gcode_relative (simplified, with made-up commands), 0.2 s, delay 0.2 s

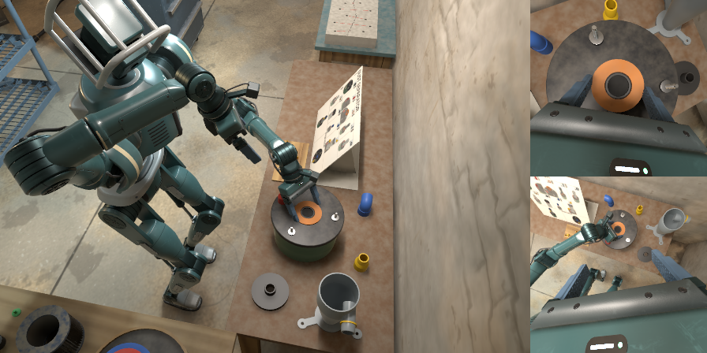R 408 -147 555, 38 22 -90, 51 -86 0, 110. L 559 -41 151, 42 -31 -85, -60 -80 0, 88. Base. Camera 582 -741 1198, -14 60 -78, 98 20 -1

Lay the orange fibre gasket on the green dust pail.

T2 G91 G1 X0.3 Y0.4 Z0.1 A0.0 B0.0 C0.0 S99.9
